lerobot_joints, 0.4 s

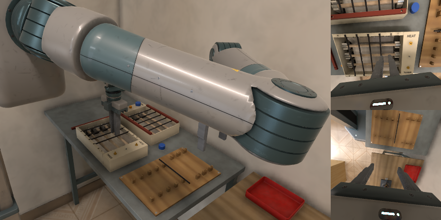R joints 63 72 -70 128 80 -91 -35, 444 -381 301, 0 0 -100, 100 0 0, 88. L joints 72 31 -118 121 -125 69 -72, 400 128 94, 0 0 -100, 12 -99 0, 18. Torso joints 919. Base. Camera -103 -767 725, 60 66 -45, 76 -65 5
{"right_j1.pos": 62.7, "right_j2.pos": 71.8, "right_j3.pos": -69.5, "right_j4.pos": 128.4, "right_j5.pos": 79.9, "right_j6.pos": -90.7, "right_j7.pos": -35.0, "right_grip.pos": 69, "left_j1.pos": 71.9, "left_j2.pos": 30.9, "left_j3.pos": -117.8, "left_j4.pos": 121.2, "left_j5.pos": -124.8, "left_j6.pos": 68.9, "left_j7.pos": -72.2, "left_grip.pos": 14, "t1.pos": 919.2, "forward.pos": 0.0, "left.pos": 0.0, "turn_left.pos": 0.0}

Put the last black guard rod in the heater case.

{"right_j1.pos": 62.7, "right_j2.pos": 71.9, "right_j3.pos": -69.5, "right_j4.pos": 128.4, "right_j5.pos": 79.9, "right_j6.pos": -90.7, "right_j7.pos": -35.0, "right_grip.pos": 69, "left_j1.pos": 69.7, "left_j2.pos": 22.6, "left_j3.pos": -110.8, "left_j4.pos": 114.9, "left_j5.pos": -120.2, "left_j6.pos": 73.8, "left_j7.pos": -52.9, "left_grip.pos": 16, "t1.pos": 919.1, "forward.pos": -0.1, "left.pos": 0.1, "turn_left.pos": 0.0}
